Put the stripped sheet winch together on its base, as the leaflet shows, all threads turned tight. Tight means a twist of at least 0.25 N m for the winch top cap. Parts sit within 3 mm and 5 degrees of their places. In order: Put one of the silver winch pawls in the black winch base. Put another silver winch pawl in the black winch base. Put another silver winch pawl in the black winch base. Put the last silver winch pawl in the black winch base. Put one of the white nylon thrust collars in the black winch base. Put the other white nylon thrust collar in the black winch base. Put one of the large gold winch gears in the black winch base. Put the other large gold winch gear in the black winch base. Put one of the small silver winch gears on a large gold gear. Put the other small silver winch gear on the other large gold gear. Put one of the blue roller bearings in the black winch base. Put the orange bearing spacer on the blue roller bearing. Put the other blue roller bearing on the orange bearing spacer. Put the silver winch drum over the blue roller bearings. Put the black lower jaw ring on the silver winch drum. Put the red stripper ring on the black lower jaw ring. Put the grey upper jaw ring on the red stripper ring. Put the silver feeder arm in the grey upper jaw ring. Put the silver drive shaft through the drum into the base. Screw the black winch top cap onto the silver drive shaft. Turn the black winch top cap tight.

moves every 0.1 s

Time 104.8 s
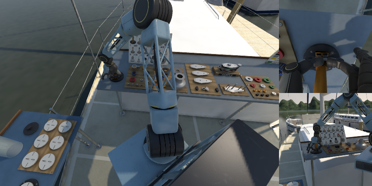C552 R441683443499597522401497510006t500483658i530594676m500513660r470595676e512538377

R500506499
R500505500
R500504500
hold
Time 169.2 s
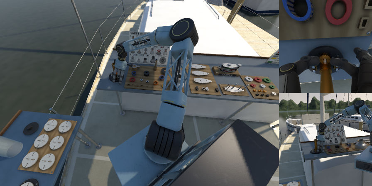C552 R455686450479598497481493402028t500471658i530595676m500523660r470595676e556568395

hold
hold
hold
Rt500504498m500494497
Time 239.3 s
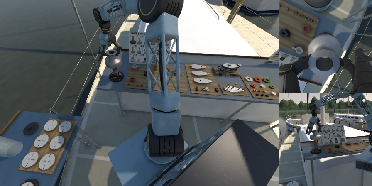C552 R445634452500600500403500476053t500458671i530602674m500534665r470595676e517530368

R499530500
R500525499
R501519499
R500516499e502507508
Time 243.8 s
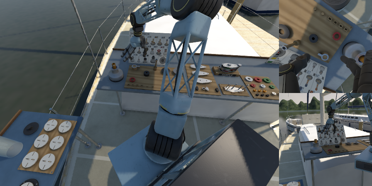C552 R500641459499600500407498464095t500440676i530622659m500558678r470624657e543526362

R560511507500496499500
R560513508500497500500e529507499
R560516508500497500500e530509501
R559518507500496500500e528510502
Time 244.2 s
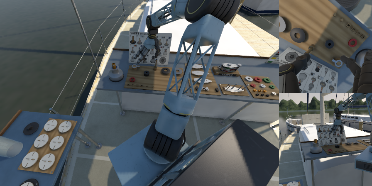C552 R526647462498600499409498459095t500440676i530622659m500558678r470624657e556529361

R557520507500496500500e527511503
R556524507500497499500e527514504
R555527507500497499500
R550530506500497500500
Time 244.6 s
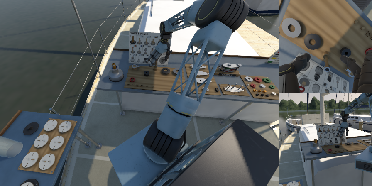C552 R548656465499600499411498454095t500440676i530622659m500558678r470624657e568535364

R544531505501498500500
R534531504501498500500
R525530503
R515528502500499499500
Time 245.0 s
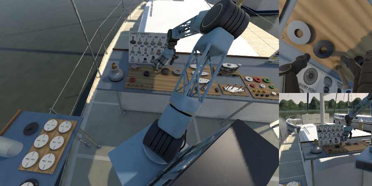C552 R564671467498600499412498452095t500440676i530622659m500558678r470624657e577543367

R507523501
R501512500
R500503500
hold
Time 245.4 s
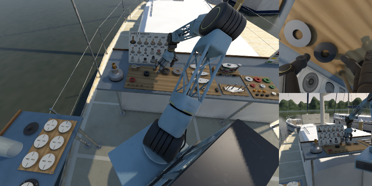C552 R565676467499600499413498451095t500440676i530622659m500558678r470624657e578546370

hold
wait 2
R500507500
R501515500
R501519500
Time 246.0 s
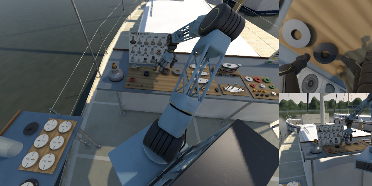C552 R565679467499600499413498451095t500440676i530622659m500558678r470624657e578547371

R500517500
R499512499
R500508499
hold
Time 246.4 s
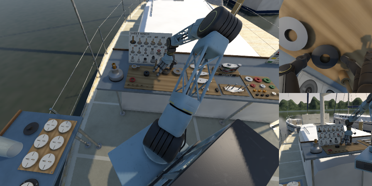C552 R565684467499600499413498451095t500440676i530622659m500558678r470624657e578550373

R500501500
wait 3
Rt500501500i500502498m500498500
Rt500504500m500495500
hold
Ri500503497m500495500
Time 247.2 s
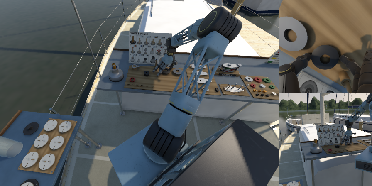C552 R565685467499600499413498451089t500442676i530621660m500555678r470624657e578550373

Rt500502500m500495500
Rt500502500m500495500
Rt500502500m500495500
Rt500500499m500499500
Rt500503500i500503497m500495500r500499501
Rt500507500i500499501m500490499r500495504
Rt500508500i500495504m500488499r500492506
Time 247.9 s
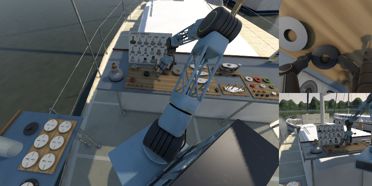C552 R565685467499600499413498451082t500444676i530619662m500550678r470623659e578550373

R500497500i500493506r500493506
R500494500t500509500i500492506m500487499r500492506
R498488499i500494505r500492506
R495483496i500496503r500492506
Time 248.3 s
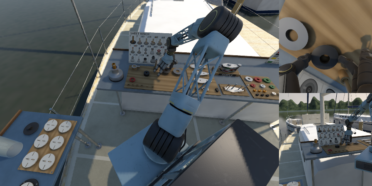C552 R565683467499600499413498451081t500444676i530610669m500549678r470612667e578549372

R486479490r500492505
R476478483
R463478477e485475483
R453478473i500499501r500496502e481473482
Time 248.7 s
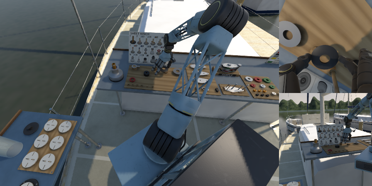C552 R555673460499600500413499451081t500445676i530609670m500549678r470604672e573540366

R448479472r500495502
R445479474
R443481477r500495502
R441482480r500495502
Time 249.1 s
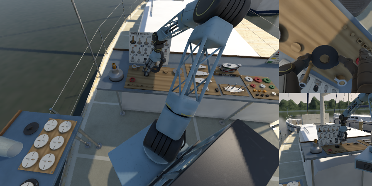C552 R532665449499600500413499451081t500445676i530608670m500549678r470599674e561529359

R440483483
R440483485
R439484488
R438485492e477497503
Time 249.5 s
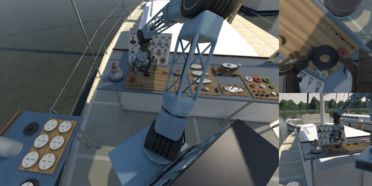C552 R509658443499600499413499452081t500445676i530608670m500549678r470595676e548523357

R438486496
R439487499
R437487503
R437488506
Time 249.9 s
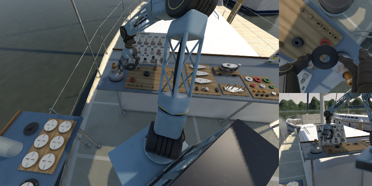C552 R478652442499600499413499451081t500445676i530608670m500549678r470595676e537524361

R440490511500500501500
R445492513
R453494515
R460497515
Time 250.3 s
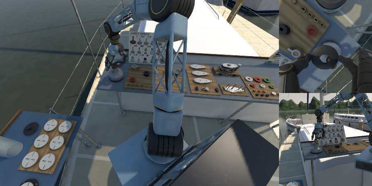C552 R454648447499600499413498451081t500445676i530608670m500549678r470595676e525530369

R470501514
R480504511
R490504506
hold
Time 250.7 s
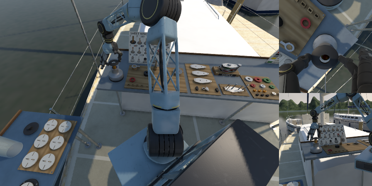C552 R445649451499600499413498451081t500445676i530608670m500549678r470595676e519535375

hold
R500499500
R499500500
R499504499
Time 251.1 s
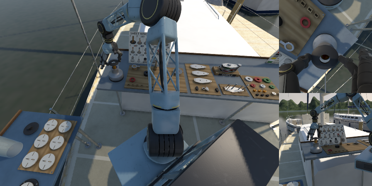C552 R445649452499600499413498451081t500445676i530608670m500549678r470595676e519535375

R499508499
R499509500e502505505
R500508500
R501508500
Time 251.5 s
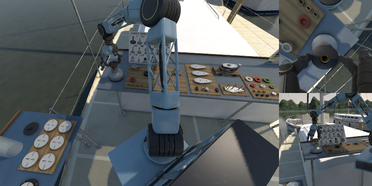C552 R444652451499600499413498451081t500445676i530608670m500549678r470595676e519537376

R500510499
R500515499
R500519500
R500516500
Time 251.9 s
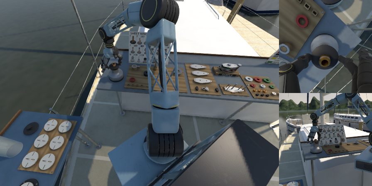C552 R444659451499600499413498451081t500445676i530608670m500549678r470595676e518539378

R500510500
hold
R500501500
hold
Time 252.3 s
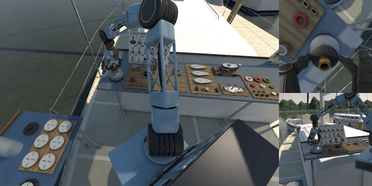C552 R444662451499600499413498451081t500445676i530608670m500549678r470595676e518540379

hold
R500500500t500507500m500490499
R500499500t500502500m500497500
Rt500499500m500501500
R500498500
R500493500t500499500
R500487500t500499500m500501500
R500482500t500497500m500503500
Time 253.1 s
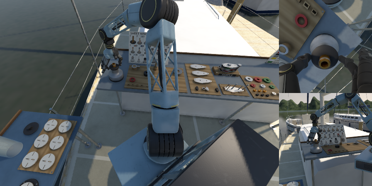C552 R444659451499600499413498451085t500443676i530608670m500551678r470595676e518539378

R500480500t500493500i500505496m500509500r500510495
R500487499i500509493m500508500r500517491
Rt500497500i500510492r500517490
R500500500t500501500i500511491r500516489
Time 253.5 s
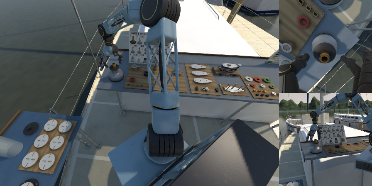C552 R444653451498600499413498451098t500437676i530614666m500559678r470607670e519537376

Rt500501500i500509493r500513490
R501498500t500504500i500506495m500499500r500511492
R504493499t500507500m500495500
R508487497t500509500m500492500
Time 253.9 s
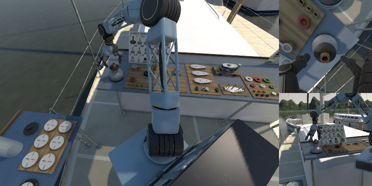C552 R445652451499600499413498451094t500441676i530623659m500558678r470624657e519536375

R517490494t500510500i500502498m500489500
R526498492m500489496
R536509489500500499500t500506498m500488490
R542519486t500507493m500493492
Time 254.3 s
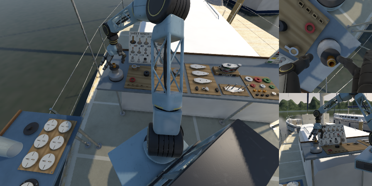C552 R453650449499600499413498451073t500449676i530621660m500545676r470625657e525531370

R545528485501500499500t500509490m500496493
R545534486t500505493m500498496e521497496
R540537487500500499500t500503496m500499500e518502501
R535538489500500499500t500501501i500502498m500496499r500498502e513505504
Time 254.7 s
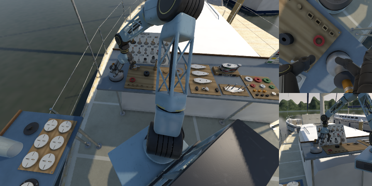C552 R474665442500600500413500451057t500458667i530621660m500539667r470625657e534529368

R527536491t500499500i500504497m500500499r500500499e508506506
R519532493500500499500t500500499m500500499e505508509
R512528497t500502499i500502498m500497499r500499500
R506523498t500500497i500502498m500501500r500505496
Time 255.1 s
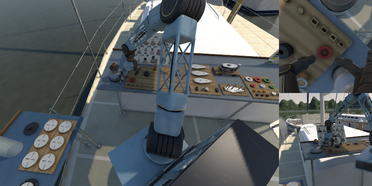C552 R484680439501600500413501451054t500459666i530624658m500537666r470620661e537533372

R502512499i500501499r500505496
hold
R500499500
hold
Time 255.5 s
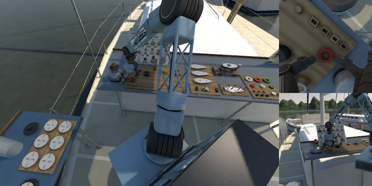C552 R484683439501600500413502451056t500459664i530625657m500538666r470625657e536534373

hold
hold
hold
R500500501
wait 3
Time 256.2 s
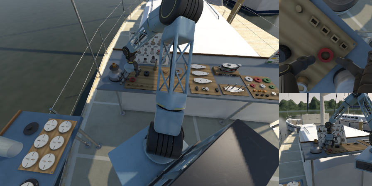C552 R484683439501600500413502451056t500459664i530625657m500538666r470625657e536534373

R499507500
R499513501
R499514501
R500510500
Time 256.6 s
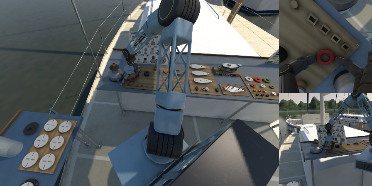C552 R484688439501600500413501451056t500459664i530625657m500538666r470625657e535536376

R500507499
R500505500
hold
hold
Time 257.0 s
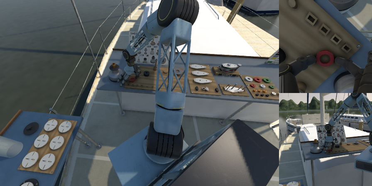C552 R484689439501600500413502451056t500459664i530625657m500538666r470625657e535537377

R500503500t500504495m500497495
R500504500t500505494m500495494
R500504500
R500503500t500501502m500499501
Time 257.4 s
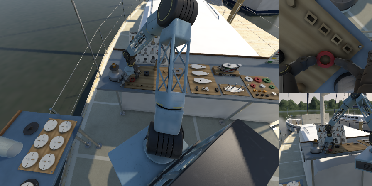C552 R484690439502600501413502451050t500462658i530625657m500536661r470625657e535538377

R500503500t500500504i500497503m500496501r500498502
R500503500t500501504i500493506m500495501r500495504
Rt500503501i500493506m500494498r500494505
Rt500503499i500494505r500494505
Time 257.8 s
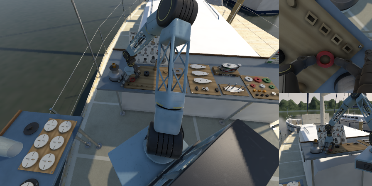C552 R484690440502600501413502452050t500462661i530619662m500535662r470620661e534538377

R500502499i500494504r500492506
R499500499
R500498499i500496503
R500497500i500495503r500496502
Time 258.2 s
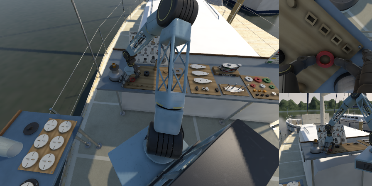C552 R484690439502600501413502451049t500462660i530613666m500534661r470612667e535538377

R500495500
R500493500t500504499r500497502
R499488499t500504498i500499501m500495499
R498480497t500505497i500498502r500497502
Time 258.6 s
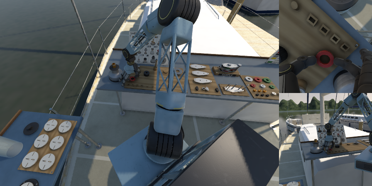C552 R484685439501600501413502451047t500463660i530609669m500533660r470609669e535536375

R493471490501500499500i500495503m500494498r500494503
R486463483t500506497i500495503m500493498r500493504
R476458478501500499500i500495503m500492497r500492504
R469458477500500498500i500494503r500493504
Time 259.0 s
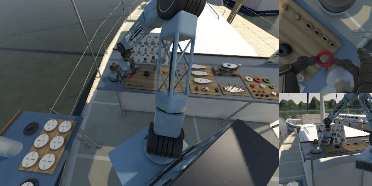C552 R476669431503600503413504451047t500463659i530603673m500533660r470600673e532526364

R463461483500500498500
R461465492500500498500i500496502m500492498r500496502e484492489
R462470504500500498500i500496502
R464475516
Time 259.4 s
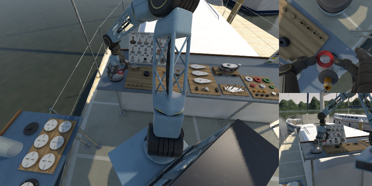C552 R460654430506600503413507451047t500463659i530597675m500533660r470596676e525522358

R465480527500500499500
R469485535501500499500
R475491537501500499500
R481496535501500499500
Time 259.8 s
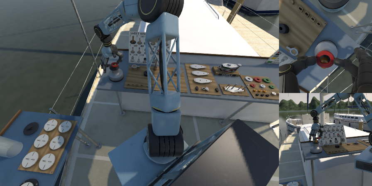C552 R447648444507600503413508451047t500463659i530596676m500533660r470596676e517528367

R488501529
R492505521
R496504511
hold
